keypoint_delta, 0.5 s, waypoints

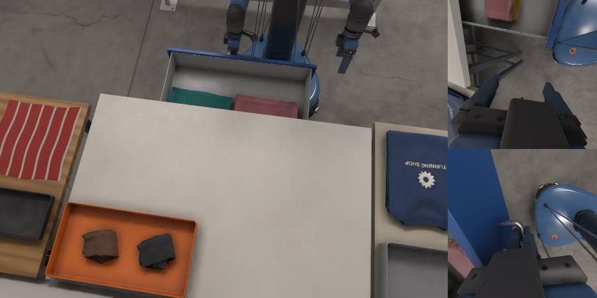R 28 1298 885, -2 98 -18, 14 18 97, 12. L 454 1142 747, -4 95 -30, 14 31 94, 94. Base. Camera 2039, -1 95 32, 100 1 0

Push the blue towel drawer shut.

R475516332490464434486474407 L500501497499500501499500501 B500500500
